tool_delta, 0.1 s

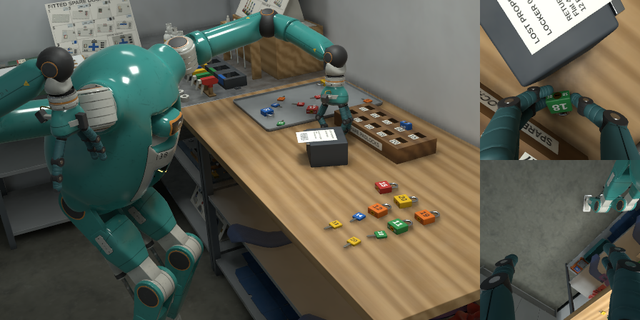R -395 564 1144, 0 100 0, 39 0 92, 126, tips 0 -75 146, 12 74 147, -12 74 147. L 235 778 1713, -6 98 -18, -82 5 56, 29, tips 0 24 145, 12 -18 146, -12 -26 147. Base. Camera 818, -3 45 89, 100 8 0

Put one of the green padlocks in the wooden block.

R500500500 L505498476498494500486t500497500i500500500m500505499 B500500500
